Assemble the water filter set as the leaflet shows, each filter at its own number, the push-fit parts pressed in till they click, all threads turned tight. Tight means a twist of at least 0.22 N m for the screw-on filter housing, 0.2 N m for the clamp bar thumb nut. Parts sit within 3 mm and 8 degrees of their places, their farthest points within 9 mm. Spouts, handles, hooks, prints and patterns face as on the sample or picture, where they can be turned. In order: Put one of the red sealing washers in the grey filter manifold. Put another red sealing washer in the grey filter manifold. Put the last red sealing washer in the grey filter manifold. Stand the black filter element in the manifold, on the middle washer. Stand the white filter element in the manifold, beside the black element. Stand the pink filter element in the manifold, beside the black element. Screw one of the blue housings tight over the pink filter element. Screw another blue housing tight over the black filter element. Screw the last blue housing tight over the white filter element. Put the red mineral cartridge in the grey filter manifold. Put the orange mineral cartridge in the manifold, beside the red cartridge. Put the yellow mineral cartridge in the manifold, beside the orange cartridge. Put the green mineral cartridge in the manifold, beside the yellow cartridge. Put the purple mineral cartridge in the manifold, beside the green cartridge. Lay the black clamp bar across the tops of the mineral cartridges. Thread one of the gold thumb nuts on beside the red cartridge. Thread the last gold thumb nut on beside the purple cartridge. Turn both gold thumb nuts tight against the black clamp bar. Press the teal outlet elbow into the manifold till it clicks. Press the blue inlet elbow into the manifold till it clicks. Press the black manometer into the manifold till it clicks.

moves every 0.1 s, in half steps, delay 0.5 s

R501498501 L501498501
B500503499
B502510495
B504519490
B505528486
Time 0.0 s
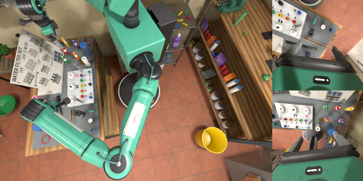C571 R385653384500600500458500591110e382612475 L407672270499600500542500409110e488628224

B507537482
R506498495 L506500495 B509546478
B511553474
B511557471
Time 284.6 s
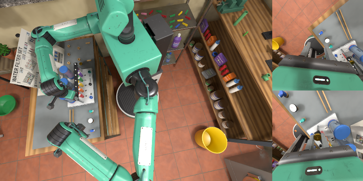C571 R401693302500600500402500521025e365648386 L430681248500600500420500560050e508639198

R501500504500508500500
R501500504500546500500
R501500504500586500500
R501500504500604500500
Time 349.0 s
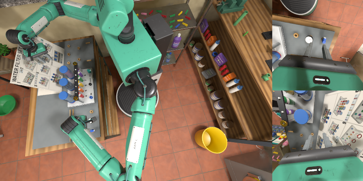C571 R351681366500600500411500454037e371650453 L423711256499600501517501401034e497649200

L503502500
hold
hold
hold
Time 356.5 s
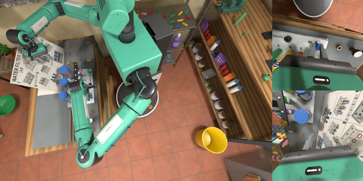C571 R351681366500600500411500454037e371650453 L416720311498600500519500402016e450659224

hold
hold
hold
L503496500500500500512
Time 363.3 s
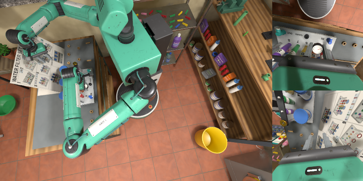C571 R351681366500600500411500454037e371651453 L412707327500600500518500402034e437652238

hold
hold
hold
hold
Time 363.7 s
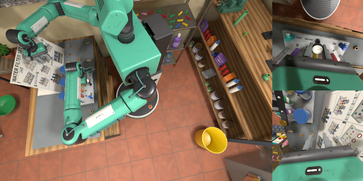C571 R351681366500600500411500454037e371651453 L411714338500600500518500402034e431657247

hold
L504498496
hold
hold
hold
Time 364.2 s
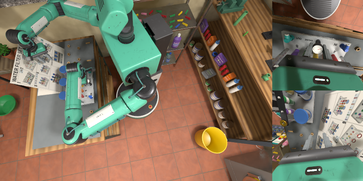C571 R351681366500600500411500454037e371651453 L411716339500600500518500402034e431658248

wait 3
L503502500
L504506499
L504510499
L503512500
L503512500
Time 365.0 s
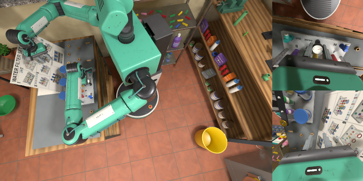C571 R351681366500600500411500454037e371651453 L411716338500600500518500402034e431658247

L501512499
L503508497
L504502499
hold
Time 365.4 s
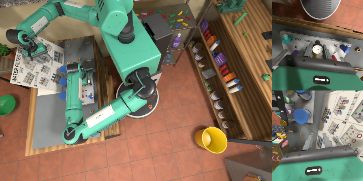C571 R351681366500600500411500454037e371651453 L411718338500600500518500402034e431659247

hold
L501506499
L501514499
L503520500
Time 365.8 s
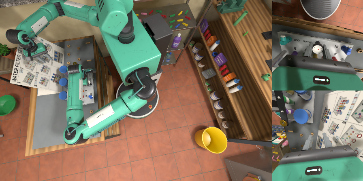C571 R351681366500600500411500454037e371651453 L411720338500600500518500402034e431660247

L504526499
L504528499
hold
hold
hold
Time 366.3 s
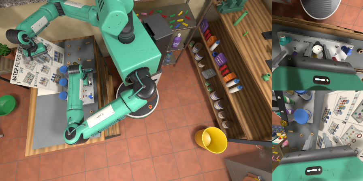C571 R351681366500600500411500454037e371651453 L411721338499600500518500402034e431661247

L503516500
L504506499
L503500500
L503496500
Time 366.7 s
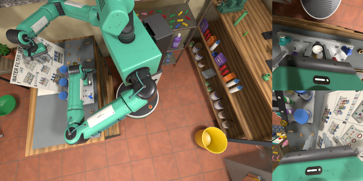C571 R351681366500600500411500454037e371651453 L411721338499600500518500402034e431661247

hold
hold
hold
hold
L503496500499498499512
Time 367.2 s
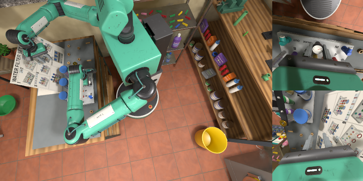C571 R351681366500600500411500454037e371651453 L411721338499600500518500402034e431661247

hold
L503496500500500500500
hold
L503488497
L503472497
L504448496
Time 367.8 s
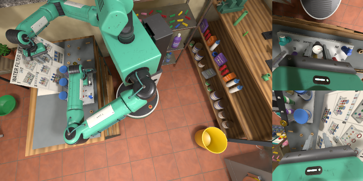C571 R351681366500600500411500454037e371651453 L411721338500600500518500402036e431661247

L507424493
L515412490
L522408483
L530412476
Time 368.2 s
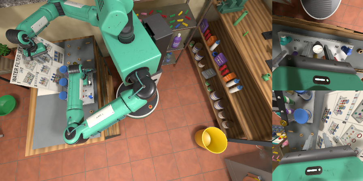C571 R351681366500600500411500454037e371651453 L411720338500600500518500402046e431660247

L536414471
L537426470
L534440472
L528456478
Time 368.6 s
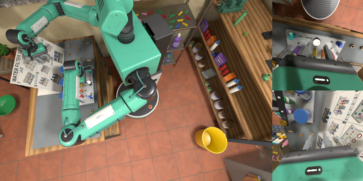C571 R351681366500600500411500454037e371651453 L412705337500600500518500402046e431652246

L519474486
L510488491
hold
L504498499
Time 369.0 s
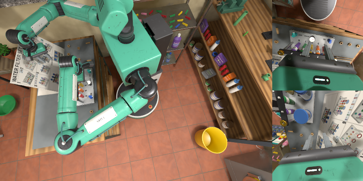C571 R351681366500600500411500454037e371651453 L420685331499600500518500402046e435640239

hold
hold
hold
hold
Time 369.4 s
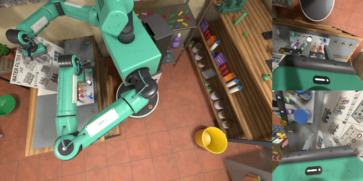C571 R351681366500600500411500454037e371651453 L423681328499600500518500402046e437638237

hold
hold
hold
hold
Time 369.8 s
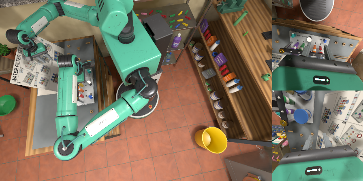C571 R351681366500600500411500454037e371651453 L423680328500600500518500402046e437638237

hold
hold
hold
hold
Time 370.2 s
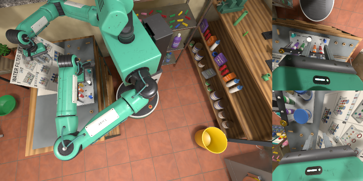C571 R351681366500600500411500454037e371651453 L423681328500600500518500402046e437638237

done
